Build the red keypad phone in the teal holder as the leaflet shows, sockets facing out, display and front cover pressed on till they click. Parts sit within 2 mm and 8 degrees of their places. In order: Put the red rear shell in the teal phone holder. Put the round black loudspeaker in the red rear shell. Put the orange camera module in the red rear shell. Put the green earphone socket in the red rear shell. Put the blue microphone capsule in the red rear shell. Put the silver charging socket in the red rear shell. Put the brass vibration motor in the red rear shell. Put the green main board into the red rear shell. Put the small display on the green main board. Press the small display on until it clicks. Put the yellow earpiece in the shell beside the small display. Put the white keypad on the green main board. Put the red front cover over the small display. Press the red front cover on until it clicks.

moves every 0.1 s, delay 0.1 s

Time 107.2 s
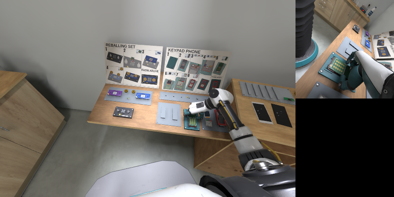C551 R569671343501600498401501514025t517519607i516573608m506544565r490542558l478541553e591614265

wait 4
R499498500
hold
hold
R498499500
hold
hold
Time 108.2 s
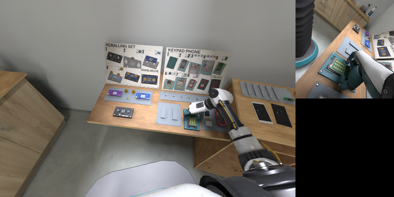C551 R569672343501600498401501513025t517519607i516573608m506544565r490542558l478541553e591615265

hold
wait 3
R500498499499499500500
R500498500498499500500
R499499500497499501500
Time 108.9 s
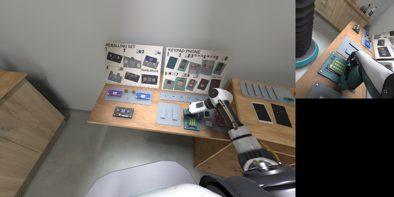C551 R569671343501600497401501513025t517519607i516573608m506544565r490542558l478541553e590615266

hold
R499500500
R499501499
R499502499t499503499
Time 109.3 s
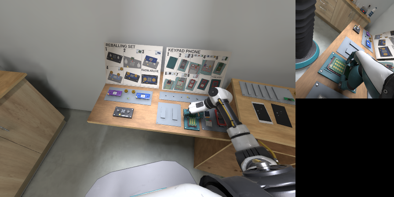C551 R569672343500600494401501512025t517519607i516573608m506544565r490542558l478541553e589615267

hold
R499500500
hold
hold
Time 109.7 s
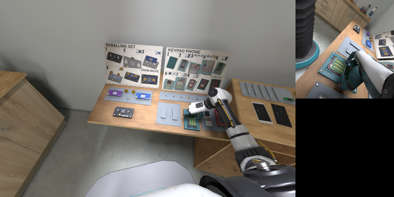C551 R569673343500600494401501512025t516519607i516573608m506544565r490542558l478541553e589615268

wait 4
Rt499502499i500498499
Rt501500500i500499500
Rt499498501i500502500
Rt499496501i500503500
Rt500498500
Ri499503500m500499504r500499503l500500502
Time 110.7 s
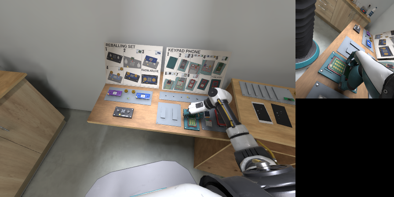C551 R569673343500600494401501512028t516517608i516575608m506544565r490542558l478541553e589615268

Rm500500506r500499505l500500503
Ri500501500m500500506r500500504l500499503
Rt499499500m500500505r500501503l500500503
Rr500500502
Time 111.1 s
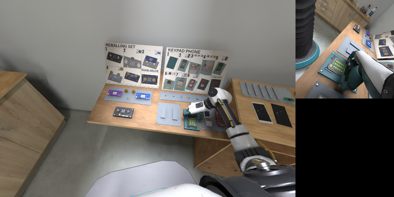C551 R569673343500600494401501512029t517517607i516578608m506544570r490541562l478540556e589615268

Rm500500502r500499503
Rm500500501r500500502l501500501
Rr500499501
hold
R499496499l500499501
R500493499
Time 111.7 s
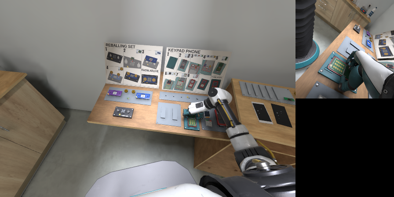C551 R569673343500600494401501512030t516516607i516578608m506544574r490540566l479540558e589615268

R504489500502500499500
R510486502505499498500t500503499i500497499
R523487506510498497500t500502500i500499500l501500500
R536492510515497495500t500504499i500496499m500500497r500501498l501500498
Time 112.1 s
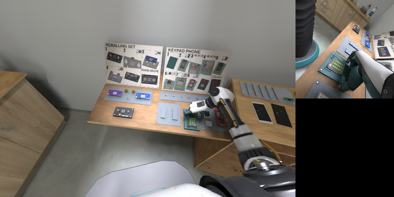C551 R571670344501600497401502512029t516516607i516577608m506544574r490540566l478539559e592613266

R545496512518496494500t501501500i500499500m500500501r500501500l501500501
R547499512520496494500t501503499i501497499m500500499r500500499l501500500
R539502510517496496500t501500500i500500501m500500502r500500501l500500501
R527505507512497497500r500500501l500500501
